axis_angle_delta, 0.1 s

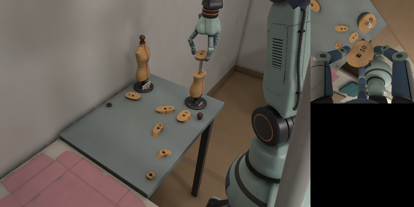R 296 -260 1126, 1 0 -100, -99 -13 -1, 62, tips 0 -40 146, 34 19 146, -34 19 147. Base. Camera 37 634 1576, 37 -70 -61, -88 -48 1

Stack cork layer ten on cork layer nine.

position: -0.2 -2.6 0.3; rotation: -0.03 0.03 -1.00 11.5; gripper: 4.8; thumb: 0.0 0.8 -0.2; index: -1.0 -0.7 -0.2; middle: 0.9 -0.7 -0.3
